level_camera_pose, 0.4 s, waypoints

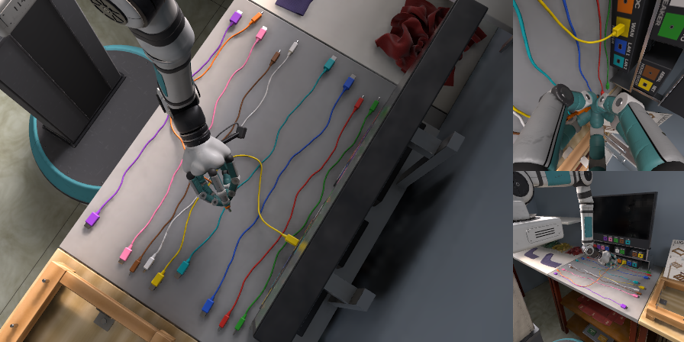R -63 1162 199, 34 58 -74, -35 -65 -68, 5, tips 0 -17 145, 2 -5 141, 6 5 144, -5 3 143, -16 -1 144. Base. Camera 1274, 1 98 22, 100 -1 0
R484791300534558426465435432005t500500500i500500500m500500500r500500500l500500500 B500500500

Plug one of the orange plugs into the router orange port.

R500795302557552437483432429004t500518489i484509487m485482483r515484484l524498486
